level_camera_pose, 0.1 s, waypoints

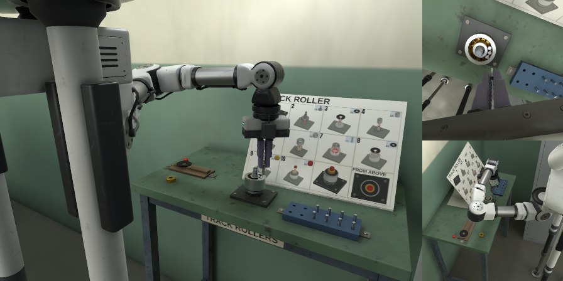R 139 268 696, 2 100 0, 100 -2 5, 6. Base. Camera 387, 0 29 96, 100 0 0
R535567424502600500600498505006 B500500500

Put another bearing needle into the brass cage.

R531570428501600500600499505000
